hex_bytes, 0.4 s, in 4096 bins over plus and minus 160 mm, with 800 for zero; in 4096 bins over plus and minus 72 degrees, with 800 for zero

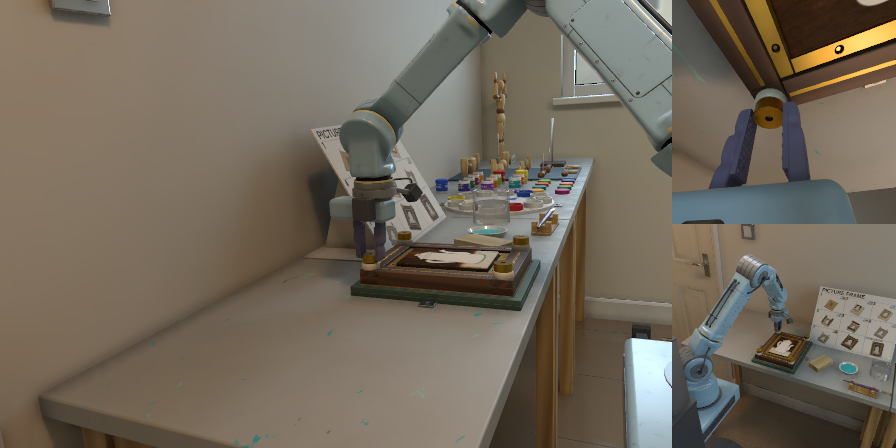R 50 234 884, -1 100 0, 81 1 -59, 25. Base. Camera 304, -1 20 98, 100 7 0

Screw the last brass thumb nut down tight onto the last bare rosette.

7817CA810800804D62FF5800800800
